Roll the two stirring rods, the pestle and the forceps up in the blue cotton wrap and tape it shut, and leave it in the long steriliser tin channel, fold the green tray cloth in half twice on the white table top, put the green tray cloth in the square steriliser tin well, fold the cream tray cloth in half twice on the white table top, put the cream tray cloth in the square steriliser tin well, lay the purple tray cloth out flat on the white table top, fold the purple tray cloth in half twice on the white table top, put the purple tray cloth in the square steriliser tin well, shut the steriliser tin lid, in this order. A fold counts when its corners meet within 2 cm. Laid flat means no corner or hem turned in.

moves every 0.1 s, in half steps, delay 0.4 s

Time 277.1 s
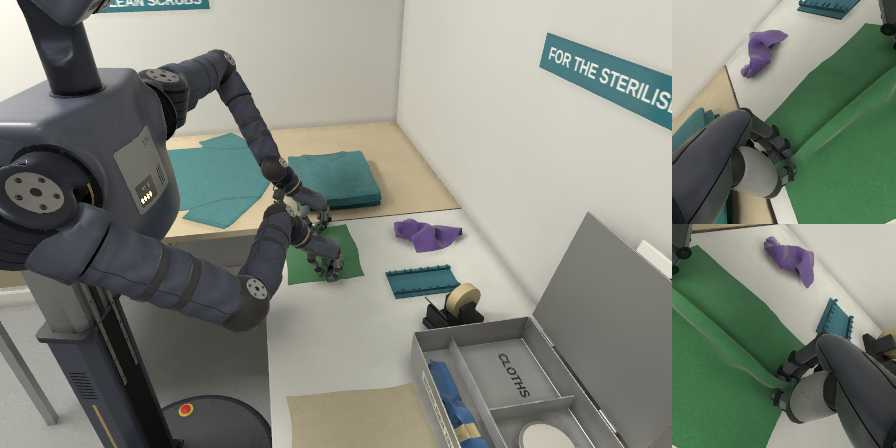C534 R489685475501600499595499531001t516538623i521553624m504556625r487552622l472554610e458628387 L480684524501600501400501497003t515461623i521444625m504441624r487445622l472443609e417578562

Li500502500
L498504502500498500500
hold
hold
hold
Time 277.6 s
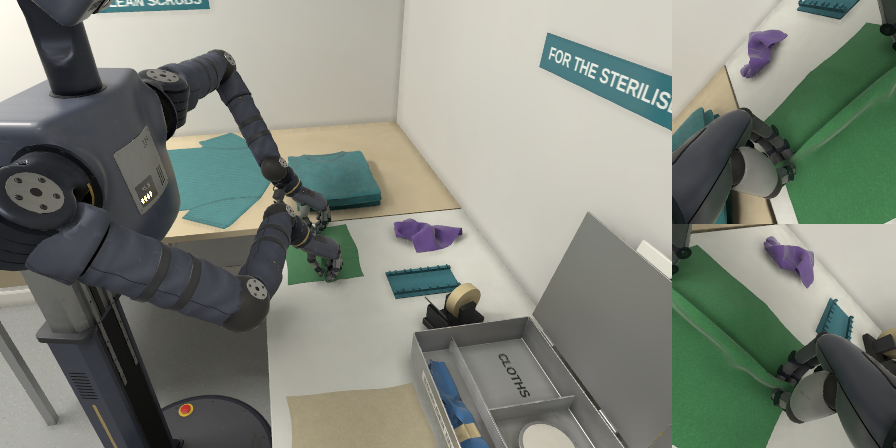C534 R489685475501600499595499531001t516538623i521553625m504554625r487550622l473552610e458628387 L480685524500600501400500498002t515460622i520444624m504442624r487447622l472445609e417578562

Li500502499
R500504498 Lt500497499
R502498500 L498498502
R502490500 L500488502
R502482500m500499500 L504482502
R502478500 L502478500
R504478500 L502478500
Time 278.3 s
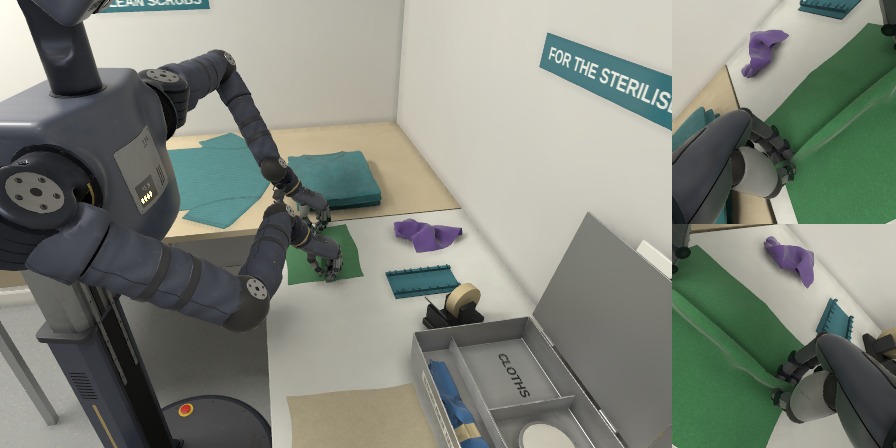C534 R488685475501600499595499531001t515538623i521553625m504554624r487550622l473552610e458628387 L480685524501600501400501497002t515460622i521444624m504442624r487447622l472445609e417578562

R502478500502500502500t500504499r500499500l500499500 L502478500498502500500
R502478500i500497499 L504478500
R504478500 L504478500
R504480500m500498499 L502480500
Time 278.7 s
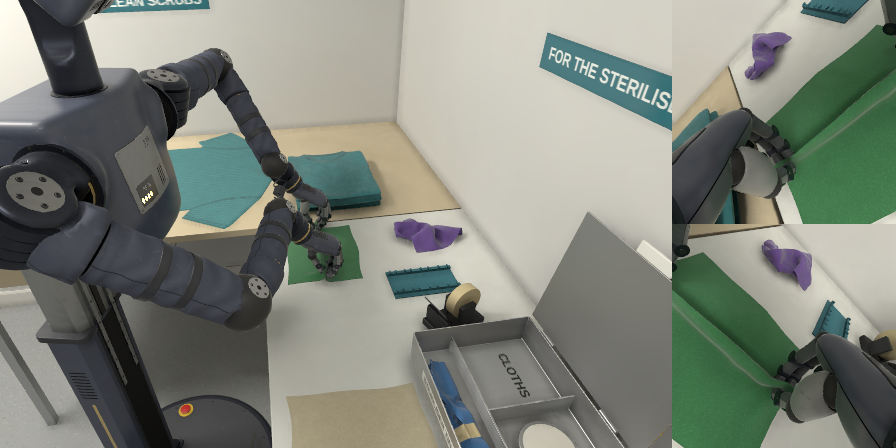C534 R489681475501600499595500531000t515538623i521553625m504554625r487550622l473552610e459627387 L481681524500600501400500497001t515460622i521445624m504443624r487447622l472445609e414576562

R502482500 L502482502
R500488500 L502488500
R500494500
hold
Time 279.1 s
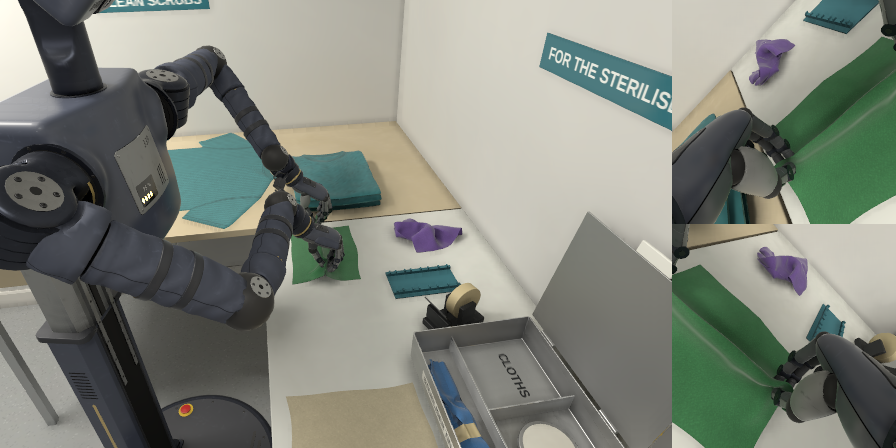C534 R490676475500600500595500531000t515539623i521553625m504554625r487549622l473551610e460626386 L481676524500600500400500498001t515460622i521445624m504443624r487447622l472445609e410575563

hold
R504488502 L502486502
R506474501502500498500e512486501 L506474501500498498500
R508466501502500496500 L508466501
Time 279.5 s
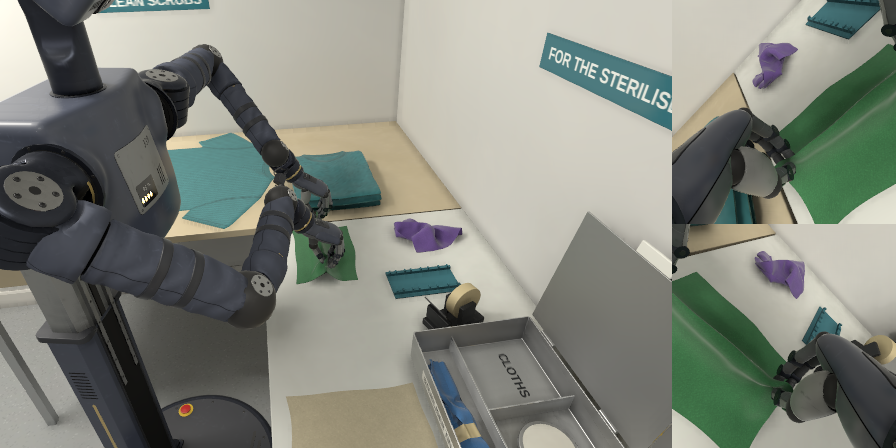C534 R490674475500600500595500531000t515539623i521553625m504554625r487549622l473551610e461625386 L482674524500600500400500498001t515460622i521445624m504443624r487447622l472445609e408574563

R510464501 L510462501500500496500
R512462503502500496500 L512464503
R516464502 L516466502502500496500
R520468502502500496500 L521466504501500494500
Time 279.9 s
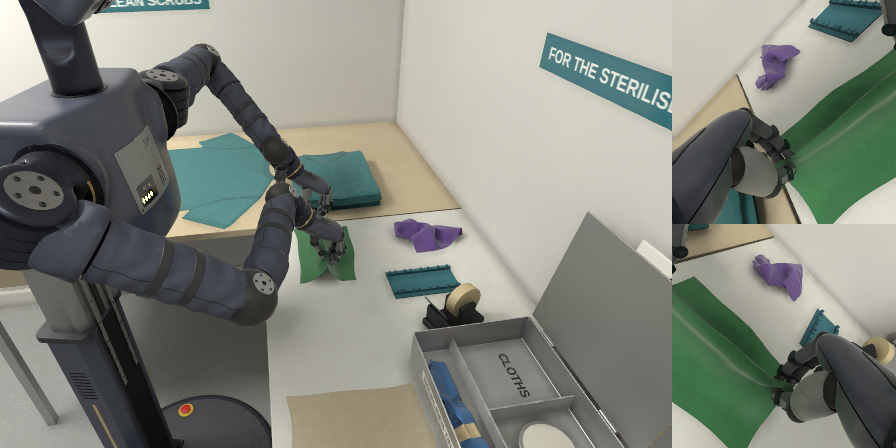C534 R491671476501600500595499531000t515539623i521553625m504554625r487549622l473551610e462624386 L482671525501600500400501497001t515460622i521445624m504443624r487447622l472445609e406574563

R522470504501500494500 L522468504499500494500
R527470505501500494500 L524472504499500494500
R527472505501500494500e520468502 L527474505501500494500
R524476504501500494500e526460499 L524476504499500494500
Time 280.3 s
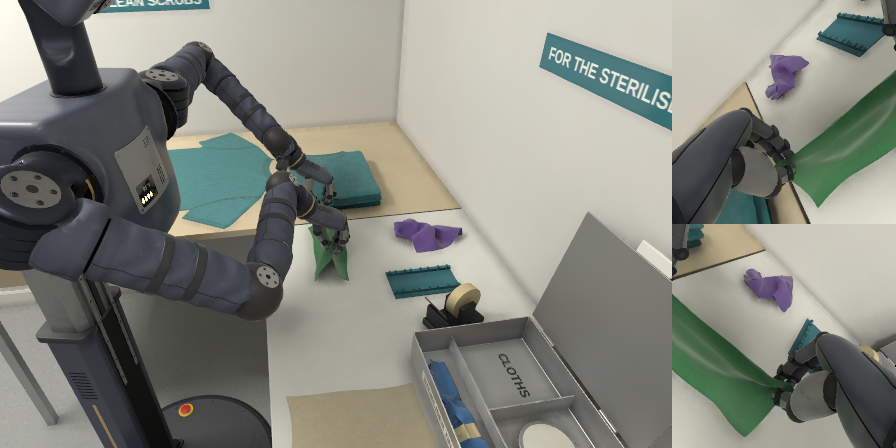C534 R494663476504600501595496531000t515539623i521553625m504554625r487549622l473551610e464620386 L485663525504600500400504497001t515460622i521445624m504443624r487447622l472445609e403572563

R521480504502500496500e518472498 L521480504500500496500
R510490501 L512488503
R502496500
hold
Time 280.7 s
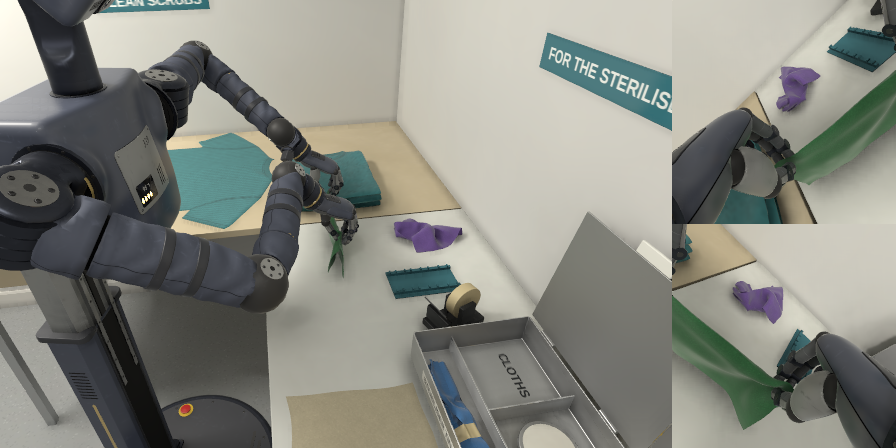C534 R499656477508600502595492531000t515539623i521553625m504554625r487549622l473551610e467616387 L491656526508600500400508497001t515460622i521445624m504443624r487447622l472445609e402572563

hold
hold
hold
L500500498
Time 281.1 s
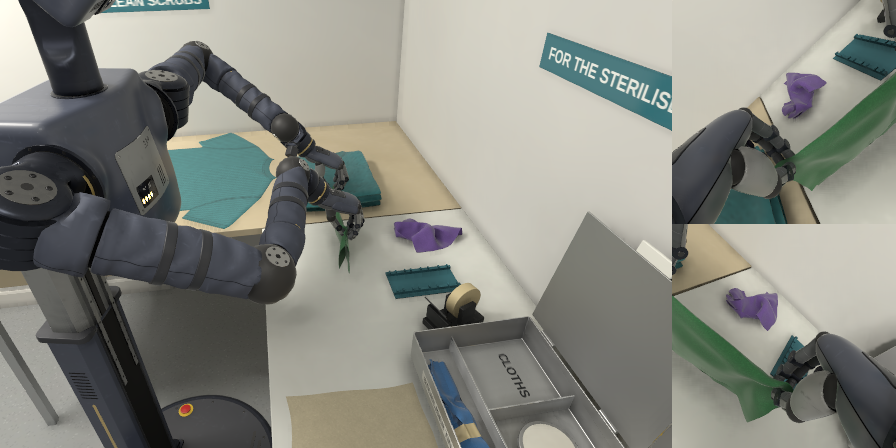C534 R502654477510599503595490531000t515539623i521553625m504554625r487549622l473551610e470612387 L494654527510600500401510497001t515460622i521445624m504443624r487447622l472445609e402572563

hold
hold
hold
hold
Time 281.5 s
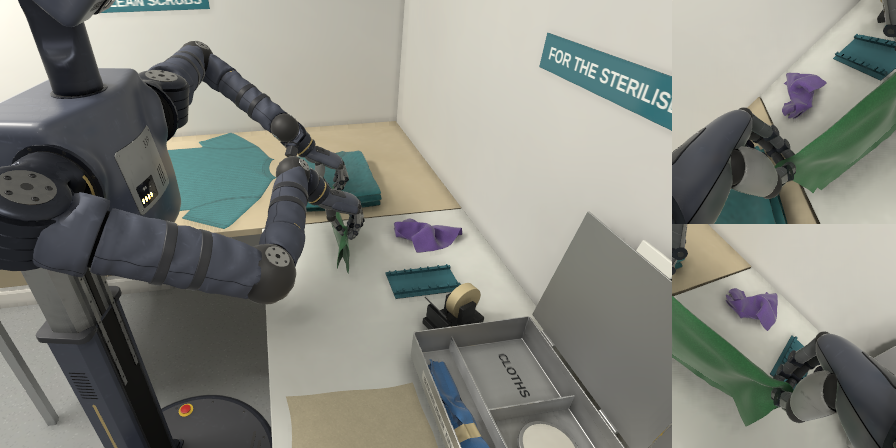C534 R502654477510599503595490531000t515539623i521553625m504554625r487549622l473551610e470612387 L494654527510600500401510497001t515460622i521445624m504443624r487447622l472445609e402572563

hold
hold
hold
hold
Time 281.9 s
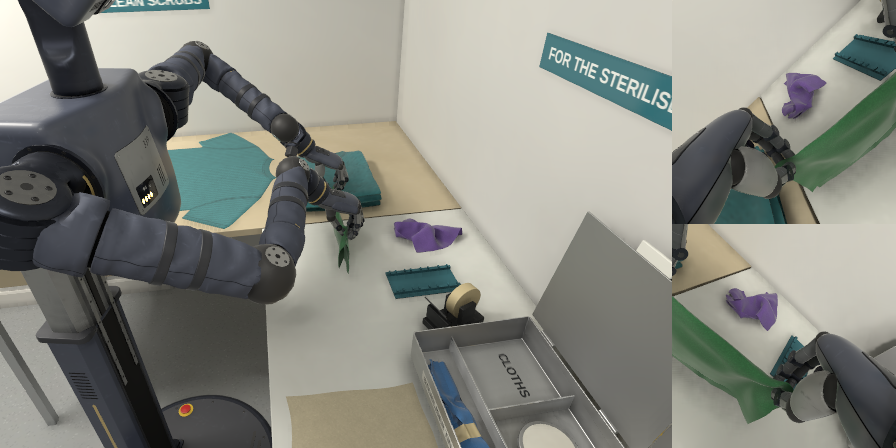C534 R502654477510599503595490531000t515539623i521553625m504554625r487549622l473551610e470612387 L494654526510600500401510497001t515460622i521445624m504443624r487447622l472445609e402572563

hold
hold
hold
hold
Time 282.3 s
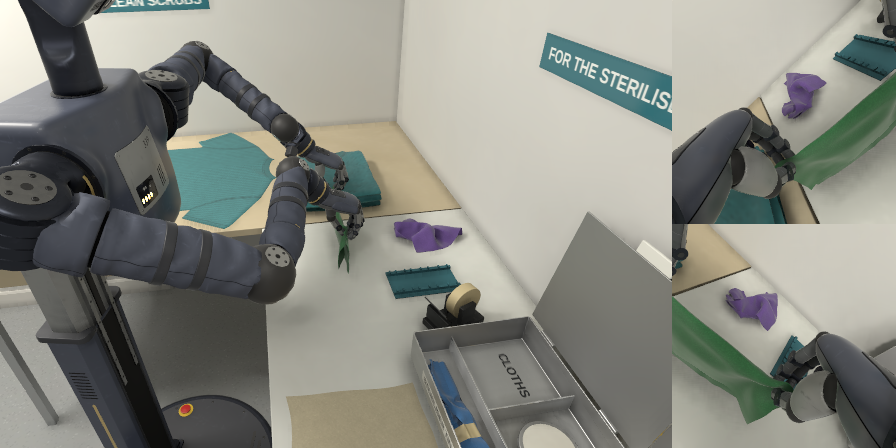C534 R502654477510599503595490531000t515539623i521553625m504554625r487549622l473551610e470612387 L494654526510600500401510497001t515460622i521445624m504443624r487447622l472445609e403572563

hold
hold
hold
hold
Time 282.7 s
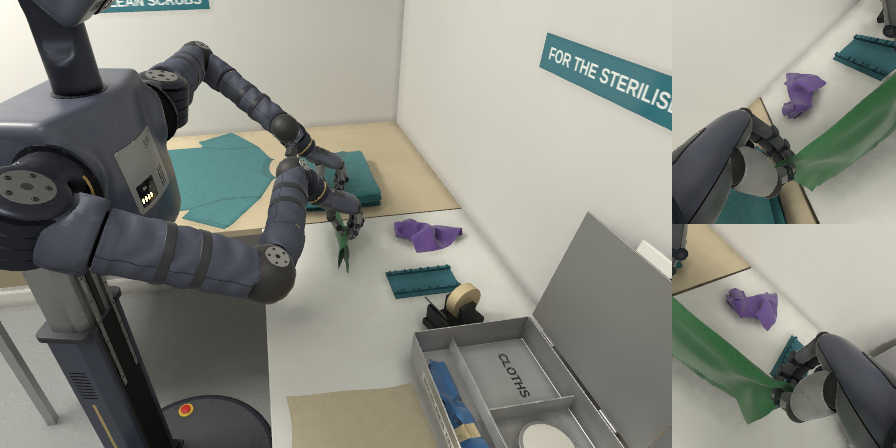C534 R502654477510599502595490531000t515539623i521553625m504554625r487549622l473551610e470612387 L494654526510600500401510497001t515460622i521445624m504443624r487447622l472445609e403572563

hold
R505500485502500496500 L505500485499500494500
R507502471503500492500 L509500471501500490500
R510504461505498489500 L510502461501500490500
R513504454505498487500 L511504455501500488500
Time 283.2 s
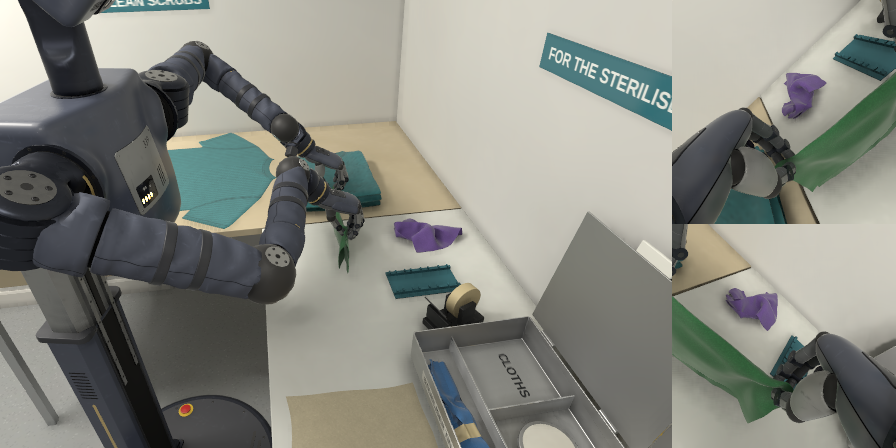C534 R502654477510599502595490531000t515539623i521553625m504554625r487549622l473551610e470612387 L494654527510600500401510497001t515460622i521445624m504443624r487447622l472445609e403572563

R513504452505500487500 L513504452501500486500
R511504455505500487500e503504449 L511504455501500486500
R510506461503500488500e501502456 L508506461501500488500
R507508467503500488500e496506462 L505510467501500488500
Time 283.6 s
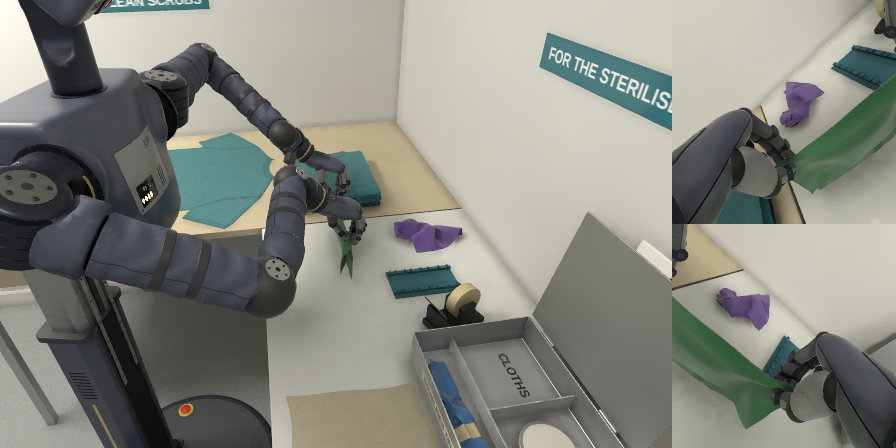C534 R504654471517598505593482531000t515539623i521553625m504554625r487549622l473551610e470614381 L496654520517599500401517497001t515460622i521445624m504443624r487447622l472445609e406573563

R500514476503500490500e493512473 L500512478501500488500
R496514484503500490500e492512481 L496514484501500488500
R493516489503500490500e491514487 L493516489501500490500
R491514491503500492500e491514489 L489516493501500490500
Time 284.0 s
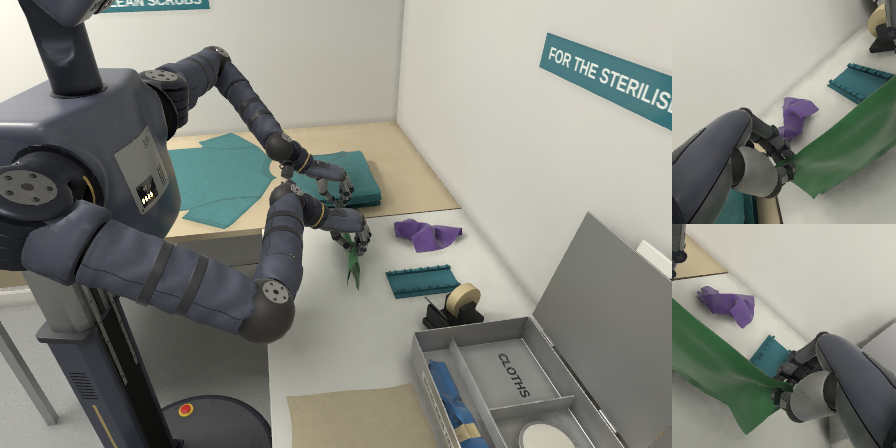C534 R507655462526596508591473530000t515539623i521553625m504554625r487549622l473551610e471615370 L499655511527596501404527497001t515460622i521444624m504443624r487447622l472445609e414576562

R487514491503500492500e491514491 L487514493499500490500
R483514494503500492500e489514491 L483514492499502492500
R477514494503500492500e489514493 L479514494501500492500
R475514495503500492500 L476514496501500492500
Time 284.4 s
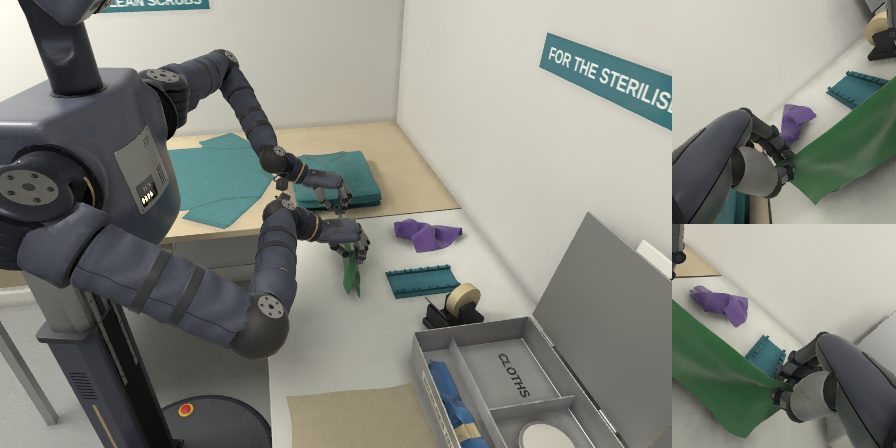C534 R506658458534594510589465530000t515539623i521553625m504554625r487549622l473551610e469618365 L498658507535594501406535497001t515460622i521444624m504443624r487447622l472445609e419577562

R477514494503500494500 L476514496499500492500
R477514494501500494500t500504499 L478514496499500492500
R479516496501500492500 L478516496501500494500
R479518496503500492500 L479516496501500494500
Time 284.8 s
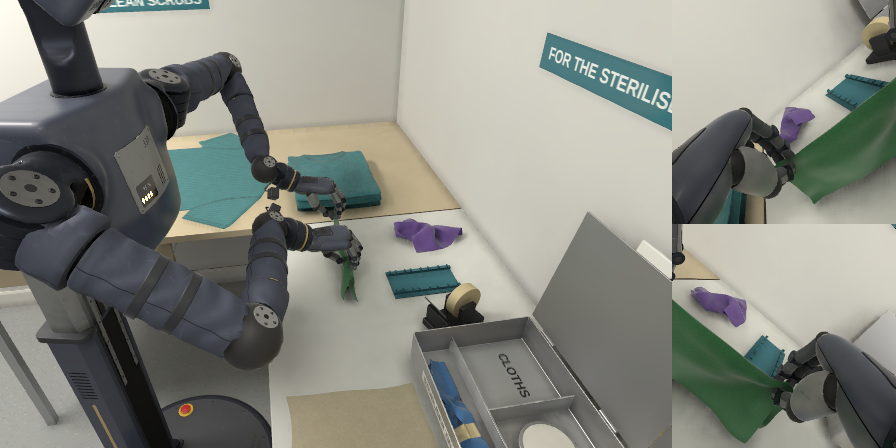C534 R503661457540591513586458529000t515539623i521553625m504554625r487549622l473551610e466621363 L494661506541591501409541497001t515459622i521444624m504443624r487447622l472445609e420579561

R479518494503500492500i499496499 L479516496501500492500
R478516496503500494500 L479518496501500492500
R479516496503500494500 L479518496499500492500
R483514496501500494500t500505499m500498500e494508501 L481514496499500494500e504518496
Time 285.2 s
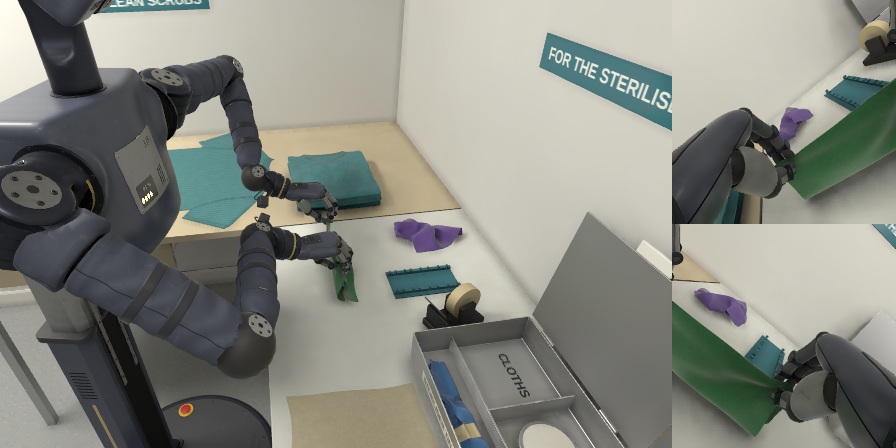C534 R498665456545588514584453528000t516539623i521553625m504554625r487549622l473551610e464624362 L489665505547588502412547497001t515459622i521444624m504443624r487447622l472445609e421581561

R490508497r500499500l500499500e498502502 L490508497
Re500500502
Rt501506498i500495499m500497499
Rr500499500l500499500
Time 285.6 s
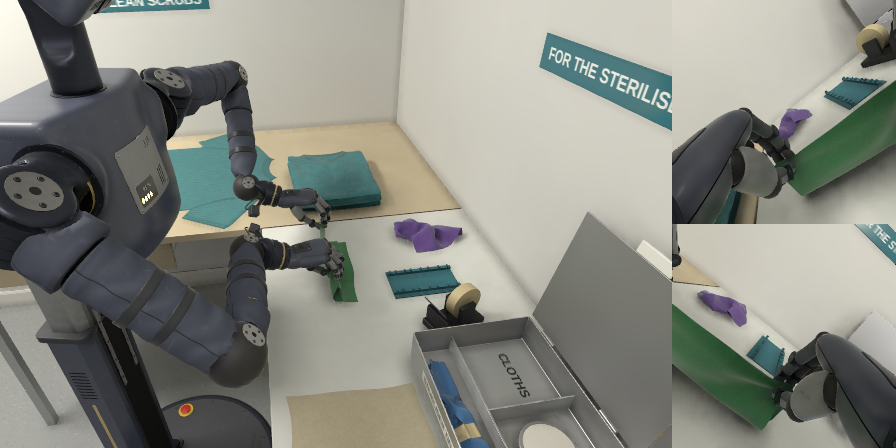C534 R493668455549585516581448527000t515539623i521553625m504554624r487549622l473551610e460628361 L485668505552585501415552497001t515459622i521444624m504443624r487447622l472445609e424584560

L500498500500500498500
R500500500
Rr500499500
hold
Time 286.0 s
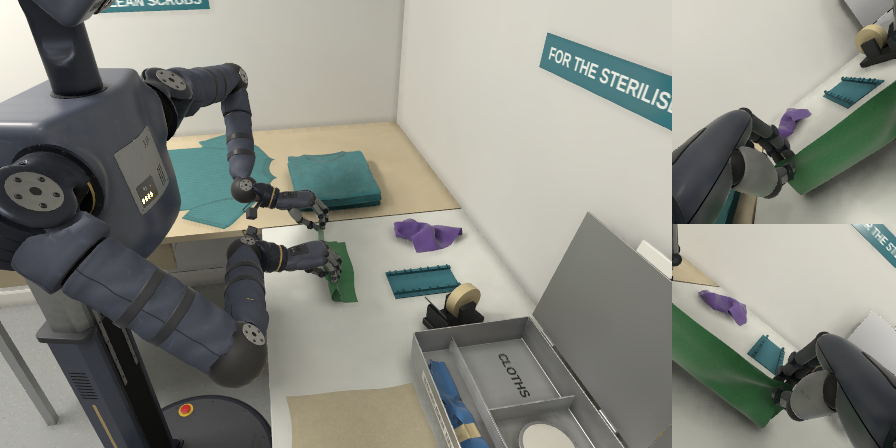C534 R493669455550585516581447527000t515539624i521553625m504553625r487548622l473550610e460628361 L484669504552585501415552497001t515459622i521444624m504443624r487447622l472445609e424586560

L498502500
R492506499502500498500 L492506499
R479512496502500496500 L481512496502500496500
R475514495501500494500 L475514495501500494500
R473516495501500494500 L473516495499500494500e499524494
R473518493501500494500 L473516495499500494500
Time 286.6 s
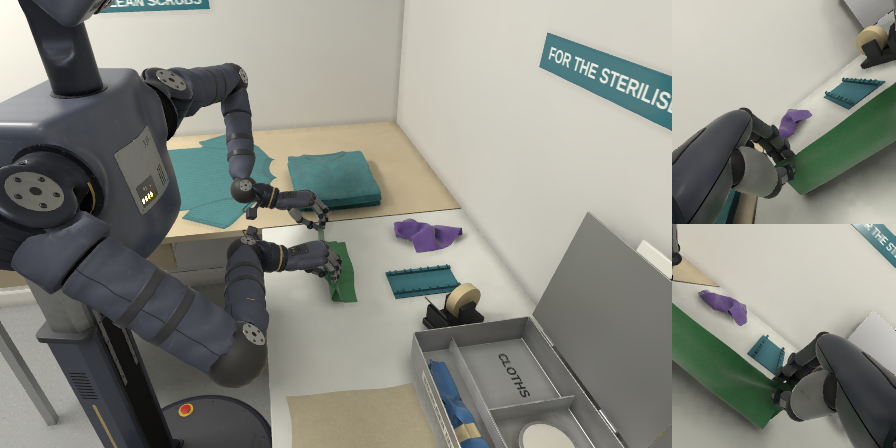C534 R493669455550585516581447527000t516538624i521553626m504552625r487547622l473550610e460628361 L484669505553585501415553497001t515459622i521444624m504443624r487447622l472445609e424586560

R473516495503500494500 L471516495499500494500
R473516495503500494500e488512501 L473516495501500494500
R475516495501500494500e490510503 L473518495501500494500
R473518495501500494500e486512503 L473518495499500494500
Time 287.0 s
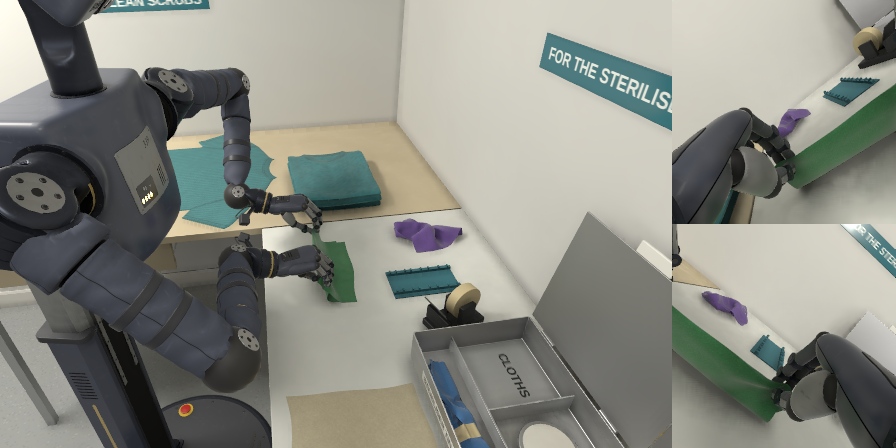C534 R488672455553583517579444526000t516538624i521553626m504552625r487547622l473550610e457631361 L480672504556583502417556497001t515459622i521444624m504443624r487447622l472445609e425590559

R473518495501500494500 L475516495499500494500
R475516495501500494500 L476516496501500494500
R478514496502500496500 L478514496501500494500
R488508497 L488508497
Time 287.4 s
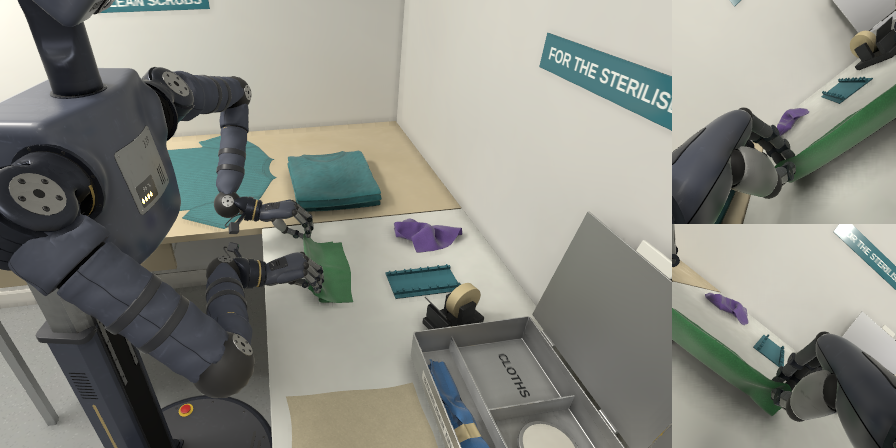C534 R482675453557580518576440525000t516538624i521553626m504552625r487547622l473550610e454634361 L474675503560580502420560498001t515459622i521444624m504443624r487447622l472445609e426595557

L496504498
hold
hold
L500498500
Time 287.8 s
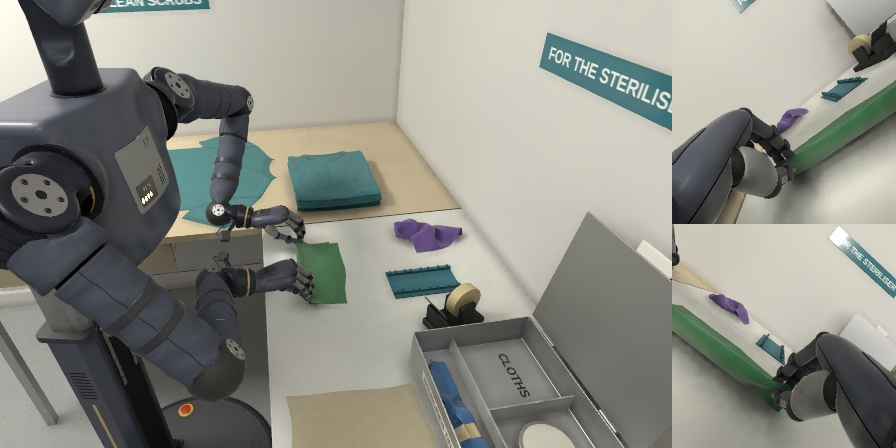C534 R477679452561577519573436525000t516539624i521553626m504552625r487547622l473550610e451637361 L468679502564577502423564498001t515459622i521444624m504443624r487447622l472445609e427600555

R498492500e500492502 L500492500e494494503
R500480500e500480502 L500480500e494482501
R500466500e500466500 L500468500e498468500
R500456500e500460500 L500456500e500458500
R500446498e502456498 L500446500e496450504
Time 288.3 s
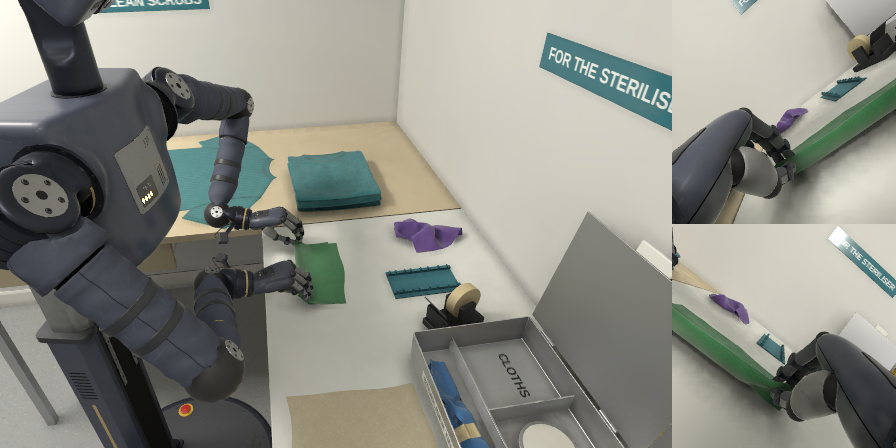C534 R477679452561577519573436524000t516539624i521553626m504552625r487547622l473550610e450637361 L468679502564577502423564498001t515459622i521444624m504443624r487447622l472445609e427601555

R500452498e502458500 L500450498e496454502
R500460500e500460502 L500460500e500460500
R500462500e498462502 L500462500e500462500
R500462500e498462500 L500462500e500462500
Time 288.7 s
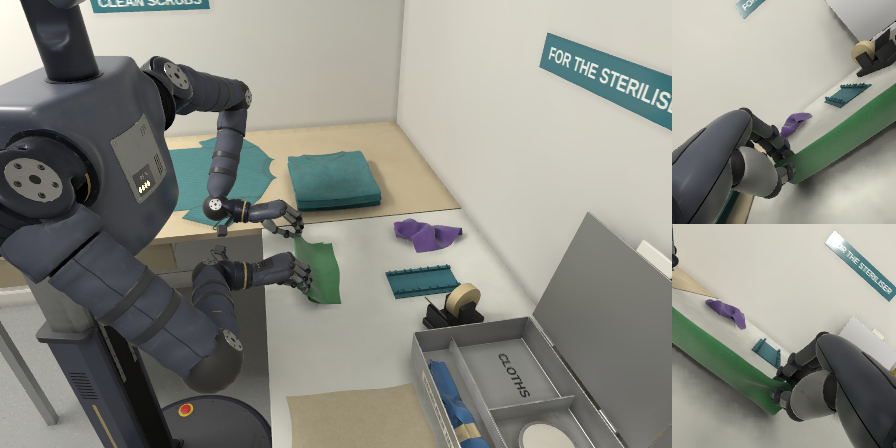C534 R477672453561577519573436524000t516539624i521553626m504552625r487547622l473550610e451631361 L468672502564577502423564498001t515459622i521444624m504443624r487447622l472445609e426594555

R500460500e500460500 L498460500e500462500
R500458500e500460500 L500460500e500460500
R500460500e500460500 L500462500e500462500
R500462500e500460500 L500462500e500462500
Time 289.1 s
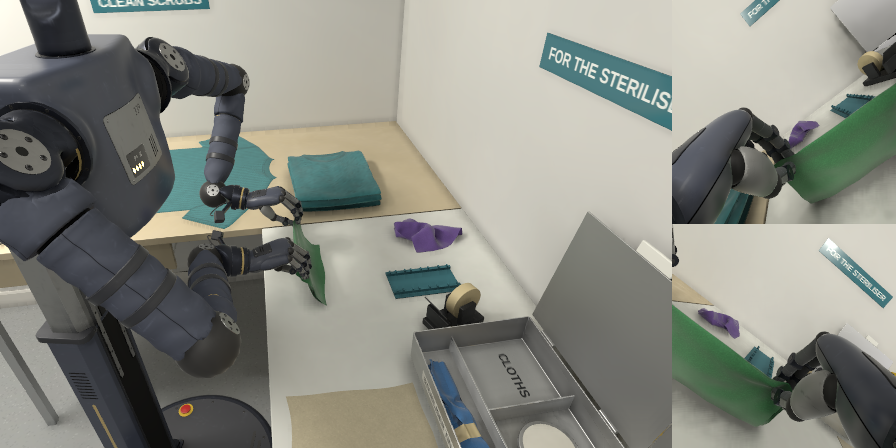C534 R476662452561577519573436524000t516539624i521553626m504552625r487547622l473550610e451622361 L468662502564577502423564498001t515459622i521444624m504443624r487447622l472445609e426584556

R500466500e498460502 L500464500e502464498
R500476500e496464502 L500474500e506472495
R498490498e498482502
R498498498502500500500
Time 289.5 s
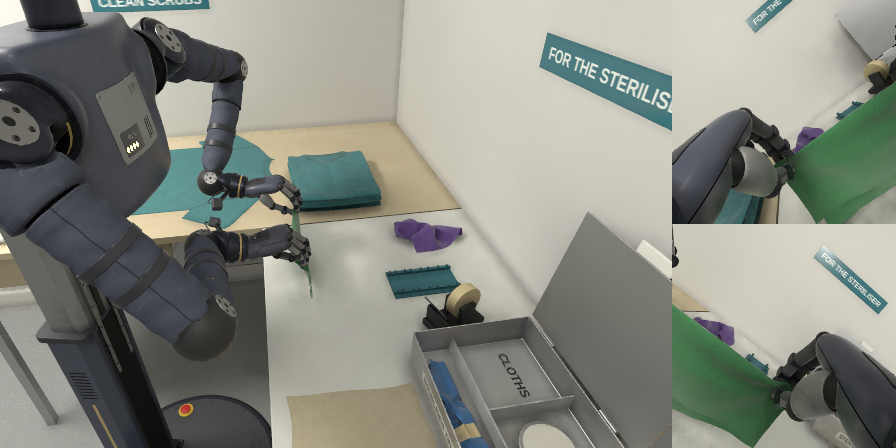C534 R477653452561577519573436524000t516539624i521553626m504552625r487547622l473550610e451613361 L468653502564577502423564498001t515459622i521444624m504443624r487447622l472445609e426576556

hold
hold
R500498500
hold
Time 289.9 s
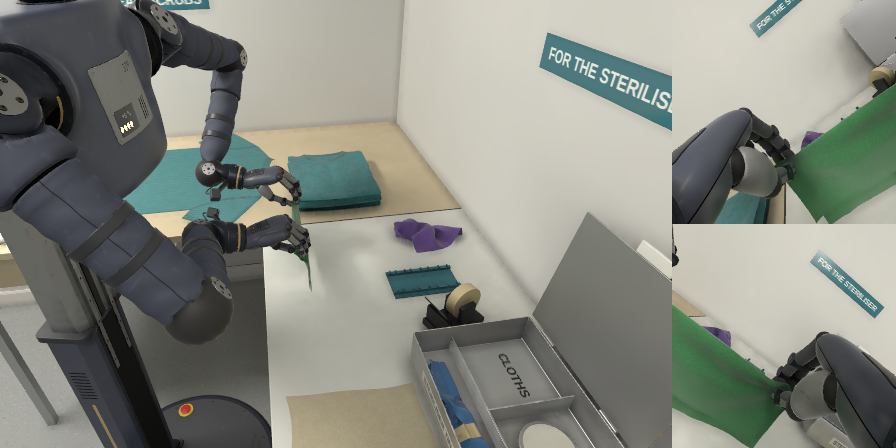C534 R476648452561577519573436524000t516539624i521553626m504552625r487547622l473550610e450606361 L468648502564577502423564498001t515459622i521444624m504443624r487447622l472445609e426570555

hold
hold
hold
hold
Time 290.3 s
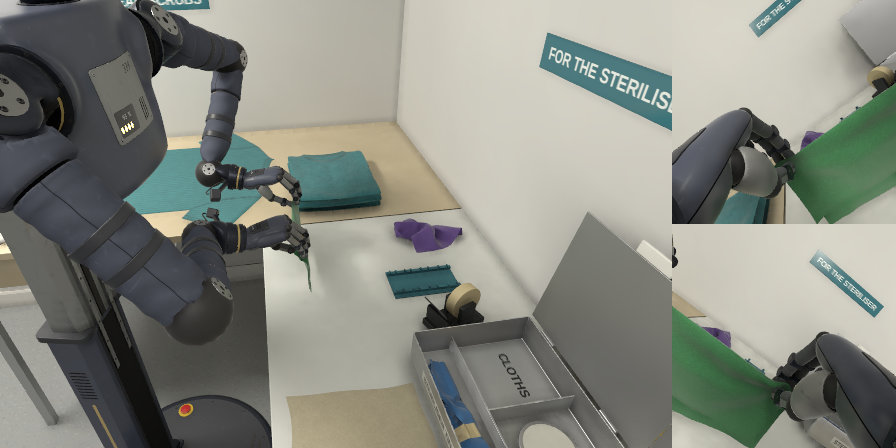C534 R476648452561577520573436524000t516539624i521553626m504552625r487547622l473550610e451606361 L468648502564577502423564498001t515459622i521444624m504443624r487447622l472445609e426570555

hold
hold
hold
R495500494498500504500 L495500494500500504500
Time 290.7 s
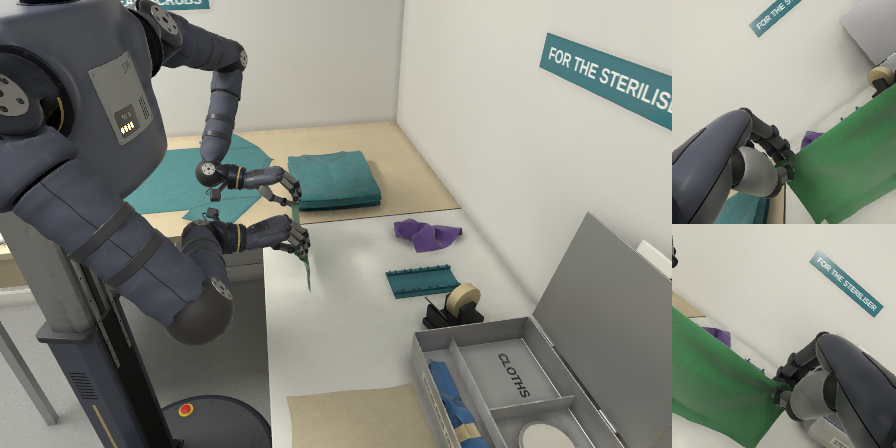C534 R476648452561577520573436524000t516539624i521553626m504552625r487547622l473550610e451606361 L468648502564577502423564498001t515459622i521444624m504443624r487447622l472445609e426570555

R491502489497500508500 L491500489499500510500
R488502485495500513500 L486502485499500514500
R486504481494500517500 L484504482500500516500
R484504482494500517500 L484504480500500518500
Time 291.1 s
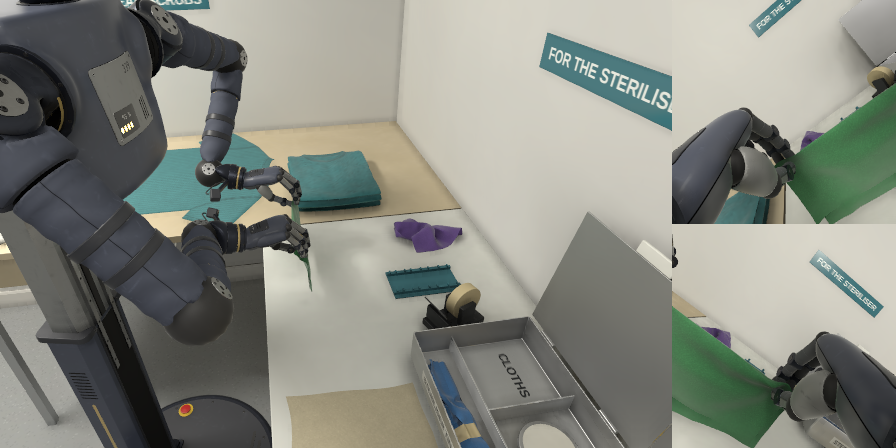C534 R476648452561577520573436524000t516539624i521553626m504552625r487547622l473550610e451606361 L468648502564577502423564498001t515459622i521444624m504443624r487447622l472445609e426570555

R484504482494500517500 L484504480498500518500
R484504482494502519500 L484504482498500518500
R484504482494502519500e503494486 L484504482500500518500
R484504482494500517500e505492485 L484504480500500518500
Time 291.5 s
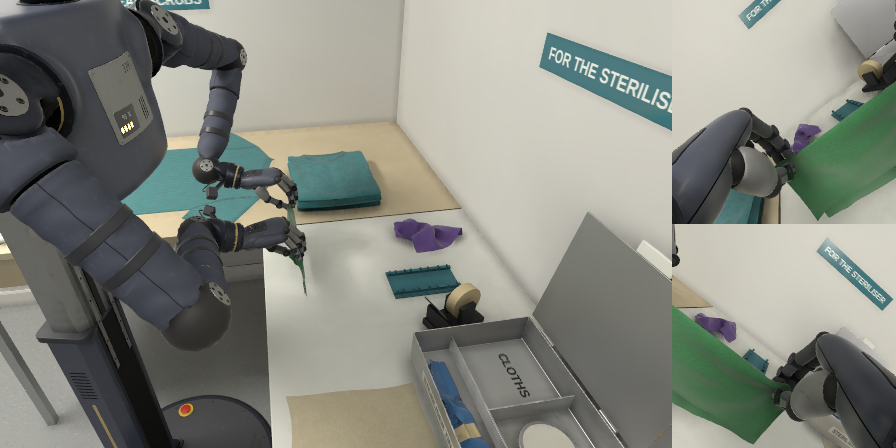C534 R474649449553583517579444526000t516539624i521553626m504552625r487547622l473550610e450606358 L465649499556583502417556498001t515459622i521444624m504443624r487447622l472445609e426569555

R484504482494500517500e502494484 L484504480500500518500
R484504482496500517500e500496484 L486504481498500518500
R484504482494500517500 L484504482498500518500
R480506482494500517500 L480504482500500518500
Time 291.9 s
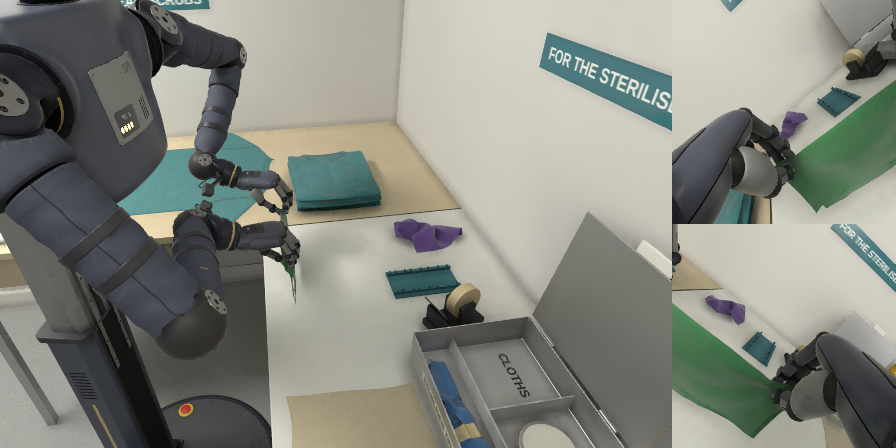C534 R469650445542590513586456527000t516539624i521553626m504552625r487547622l473550610e450605355 L461650495544590501410544497001t515459622i521444624m504443624r487447622l472445609e426568556

R476506484496500517500 L474504483500500516500
R472506485495500515500 L470506483500500516500
R468506485493500515500 L468508485500500516500
R466506485493500515500 L468508485500500516500
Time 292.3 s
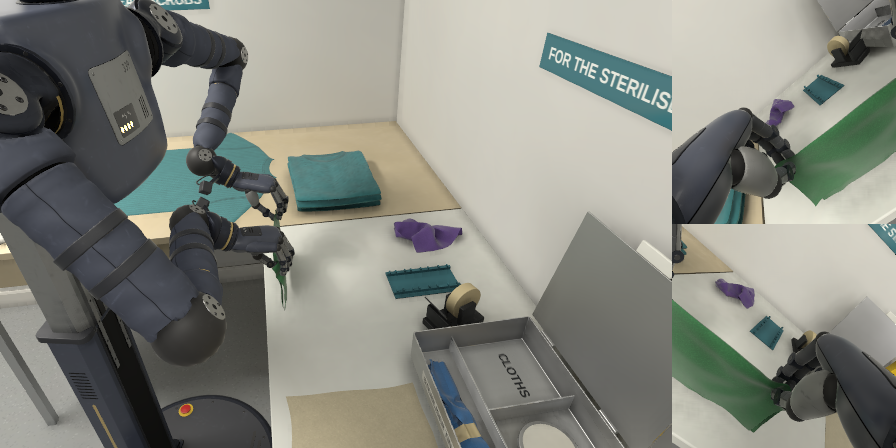C534 R465651441530595509590469529000t516539624i521553626m504552625r487547622l473550610e450604351 L457651490531595501405531497001t515459622i521444624m504443624r487447622l472445609e427568555

R469508487495500515500e495502494 L468506485500500516500
R469508487495500515500e497502494 L468506485499500514500
R470510485495500515500e493504495 L468510485499500514500e509510493
R475518489495500513500e491506495 L475520489499500514500e513512491
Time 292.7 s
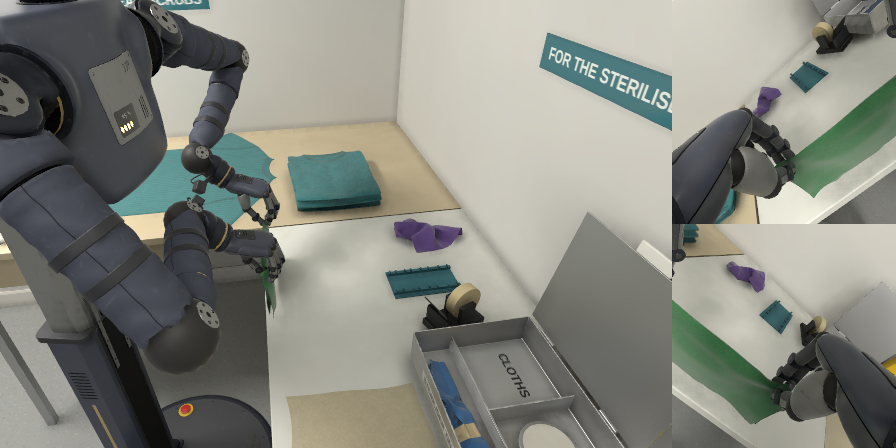C534 R459653437518598505593481530000t516539624i521553626m504552625r487547622l473550610e448605349 L450653487519598501402519497001t515459622i521445624m504443624r487447622l472445609e428570555

R483528492497500510500e492506497 L485530491499500512500
R492536497497500508500e492506499 L494536497499500508500
R498538500499500506500e492504501 L498536500
R502538502498500504500e494504501 L500538500500500504500
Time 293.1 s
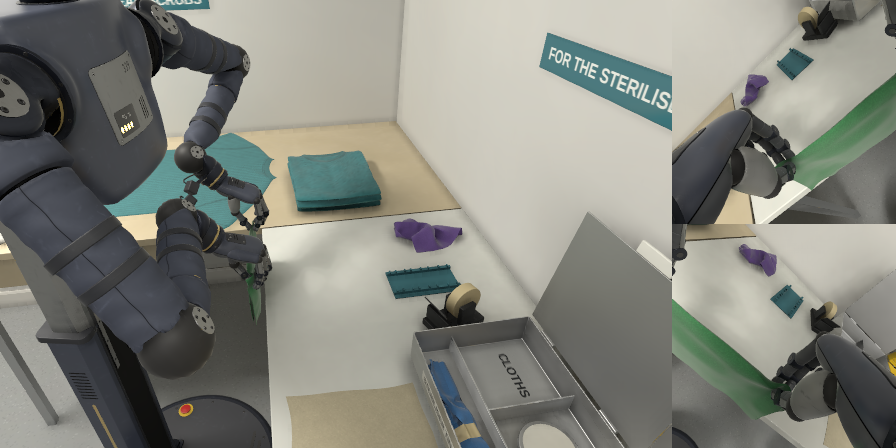C534 R451655434507600502595493531000t516539624i521552626m504552625r487547622l473550610e447606348 L442655484508600500400508497001t515459622i521445624m504443624r487447622l472445609e429573553

R502538500e494506501 L500538500501500506500
R500538498500500504500e492506501 L500538500
R500538498500500504500e494504503 L500536500500500504500
R500534500498500504500 L502532498
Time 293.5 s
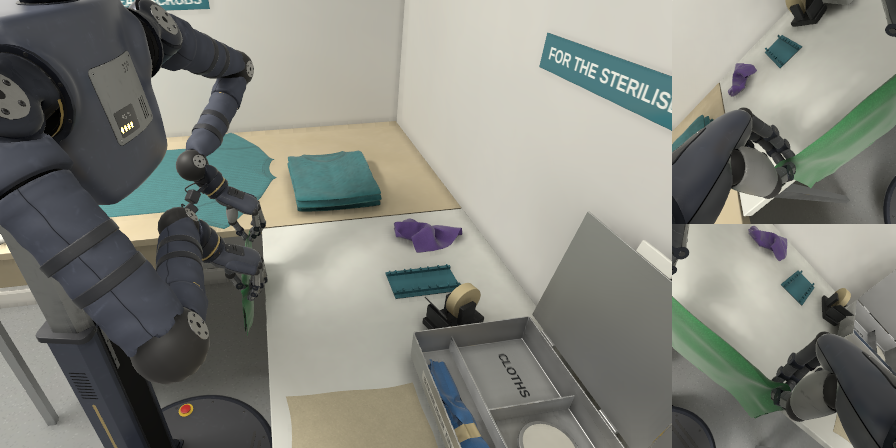C534 R449662433501600500595499531000t516539624i521552626m504552625r487547622l473550610e445607347 L440662483501600500400501497001t515459622i521445624m504443624r487447622l472445609e431576551

R500526500 L502526500500500502500
R500514500 L500516500
hold
hold
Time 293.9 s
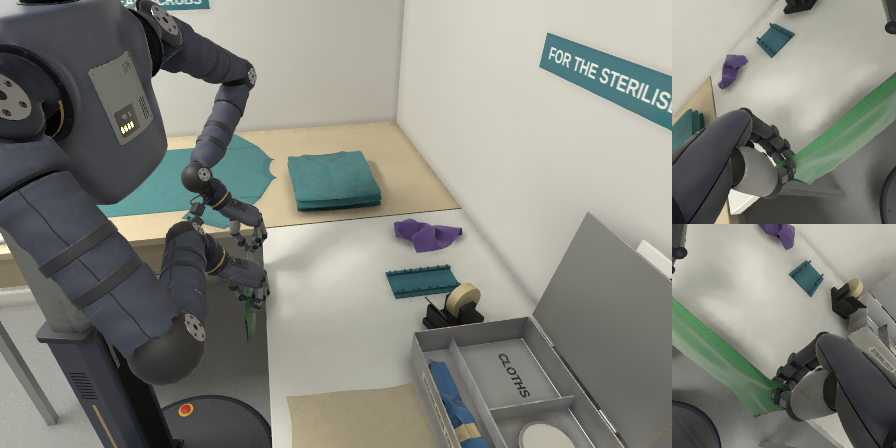C534 R449671433498600499595502531000t516539624i521552626m504552625r487547622l473550610e444608348 L440671482498600500400498497001t515459622i521445624m504443624r487447622l472445609e433580548

hold
hold
hold
hold
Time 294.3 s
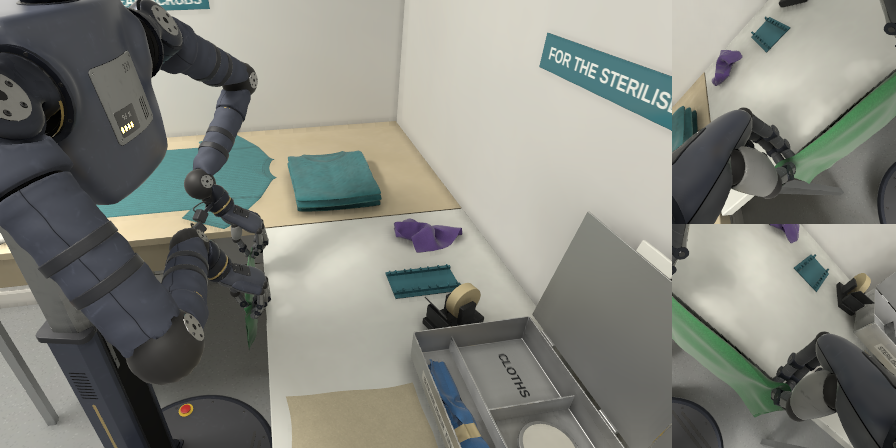C534 R449675433497600498595504531000t516539624i521552626m504552625r487547622l473550610e443609348 L440675482497600500400497497001t515459622i521445624m504443624r487447622l472445609e433582547

hold
hold
R500486500 L500484500
R502470500 L500468500
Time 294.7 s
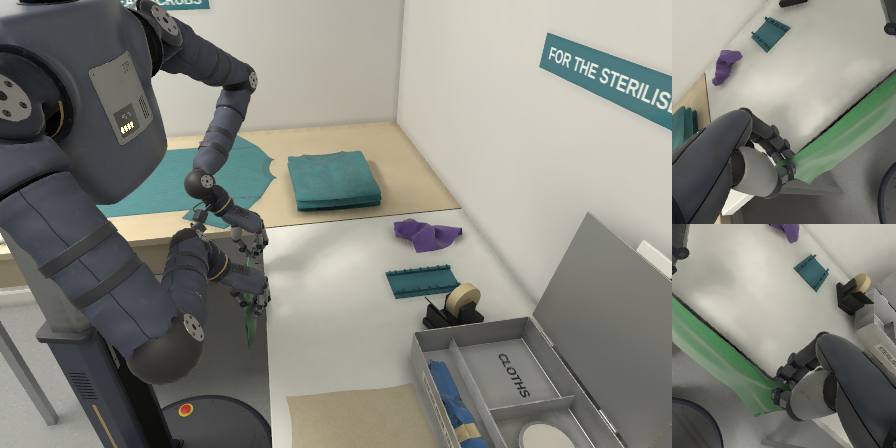C534 R449675433497600499595504531000t516539624i521552626m504552625r487547622l473550610e443609348 L440675482497600500400497497001t515459622i521445624m504443624r487447622l472445609e433582547

R502456500500500498500 L500456500500500498500
R500448500502500496500e514490497 L500448500
R500444500e516488498 L500444500500500496500
R502444500500500498500e514490501 L502444500
